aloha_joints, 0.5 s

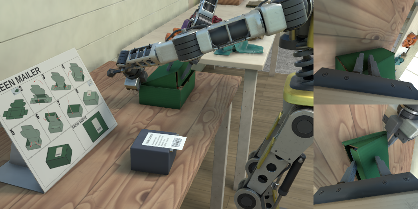R joints 107 -7 -125 96 76 -56 15, 437 68 130, 43 3 -90, 90 7 43, 53. L joints 69 23 -92 45 132 -56 4, 577 85 57, 5 -71 -70, 5 -70 71, 14. Torso joints 436. Base. Camera -26 1405 612, 35 -85 -40, -93 -38 0
[1.204, 0.401, -1.600, 0.781, 2.307, -0.985, 0.063, 0.13, 1.876, -0.114, -2.182, 1.674, 1.327, -0.972, 0.268, 0.48, 0.436, 0.000, 0.000, 0.000]

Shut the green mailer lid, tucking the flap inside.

[1.202, 0.400, -1.600, 0.777, 2.308, -0.986, 0.061, 0.13, 1.798, -0.090, -2.151, 1.643, 1.334, -0.999, 0.207, 0.48, 0.436, 0.000, 0.000, 0.000]
